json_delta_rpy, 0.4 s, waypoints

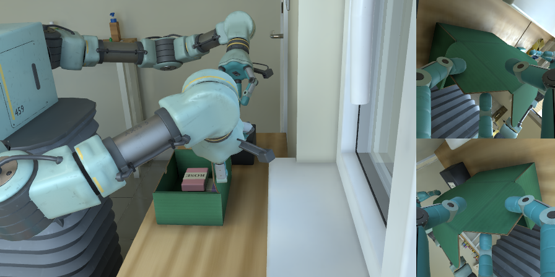R 562 -135 968, -5 74 -67, -82 -42 -39, 55, tips 0 -35 146, 31 18 147, -31 18 147. L 560 143 970, -5 -74 -67, 82 -41 39, 55, tips 0 36 147, 31 -18 147, -31 -18 147. Base. Camera 664 -863 1319, -16 90 -40, 99 14 -7

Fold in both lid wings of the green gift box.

{"right": {"position": {"x": -7.2, "y": 4.5, "z": -11.6}, "rotation": {"roll": -3.8, "pitch": 18.2, "yaw": -17.6}, "thumb": {"thumb_x": 0.0, "thumb_y": -0.2, "thumb_z": 0.1}, "index": {"index_x": 0.6, "index_y": -0.4, "index_z": 0.0}, "middle": {"middle_x": 0.6, "middle_y": 0.6, "middle_z": 0.0}}, "left": {"position": {"x": -7.4, "y": -4.6, "z": -11.9}, "rotation": {"roll": 4.3, "pitch": 18.4, "yaw": 17.8}, "thumb": {"thumb_x": 0.0, "thumb_y": 0.2, "thumb_z": 0.3}, "index": {"index_x": 0.5, "index_y": 0.6, "index_z": 0.2}, "middle": {"middle_x": 0.2, "middle_y": 0.2, "middle_z": 0.0}}, "base": {"forward": 0.0, "left": -0.1, "turn_left": 0.0}}
